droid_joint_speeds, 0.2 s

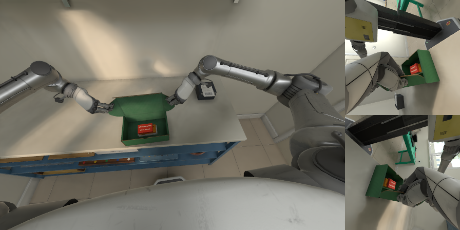R joints 52 54 -53 114 115 -59 -110, 535 -62 992, 32 58 -75, -88 48 0, 0, tips 17 40 134, 25 53 135, 6 55 134, -12 55 132. L joints 40 70 -41 105 130 -75 -133, 533 254 991, 32 -58 -75, 87 49 -1, 0, tips 17 -42 134, 19 -55 135, 6 -56 135, -11 -55 132. Torso joints 792. Base. Head -8 56. Camera 126 -9 1478, 55 -8 -83, -14 -99 0

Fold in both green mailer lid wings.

[-0.04, 0.21, -0.25, 0.52, -0.68, 0.76, 0.94, 1.00, 0.000, 0.000, 0.000, 0.000, 0.000, 0.000, 0.000, 0.000, 0.000, 0.000, 0.000, 0.000, -0.19, 0.31, -0.04, 0.54, -0.14, 0.86, 0.49, 1.00, -0.005, 0.001, 0.000, 0.000, 0.000, 0.000, 0.000, 0.000, 0.000, 0.000, 0.000, 0.000, -0.002, 0.000, 0.000, 0.00, 0.00, 0.00]
